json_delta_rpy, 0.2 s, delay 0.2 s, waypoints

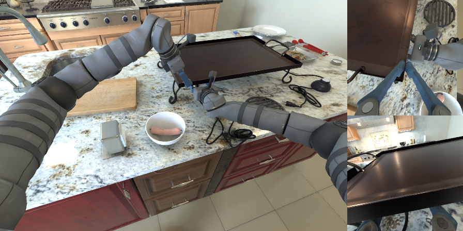R 785 -22 70, 94 31 -16, 31 -95 0, 65. L 662 17 131, 27 -42 -87, -90 -42 -8, 2. Camera 99 9 513, 69 8 -72, 12 -99 0

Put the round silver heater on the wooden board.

{"right": {"position": {"x": 2.2, "y": -1.8, "z": -4.0}, "rotation": {"roll": -0.1, "pitch": -0.1, "yaw": -0.3}, "grip": 0.41}, "left": {"position": {"x": 5.4, "y": 3.2, "z": 1.8}, "rotation": {"roll": -0.1, "pitch": -1.2, "yaw": 0.4}, "grip": 0.00}}
